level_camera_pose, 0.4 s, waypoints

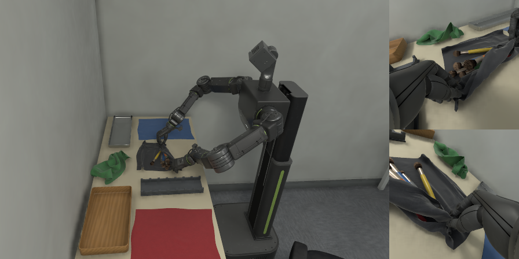R -125 1045 1495, -2 99 -15, -94 -7 -34, 0, tips 13 35 105, 19 43 106, 4 37 105, -10 38 102, -23 40 92. L -22 1048 1293, -7 88 47, 99 0 14, 0, tips 12 -35 105, 18 -45 106, 2 -43 106, -11 -38 102, -23 -40 92. Base. Camera 1069, 4 52 85, 100 -7 0
R469761624498599485406493466000t500500500i500500500m500500500r500500500l500500500 L495762573493588547599500514000t500500500i500500500m500500500r500500500l500500500 B500500500

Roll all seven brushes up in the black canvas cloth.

R469756624t504530483i497481491m501492495 Lt505469482i497519491m503510494 B500501500
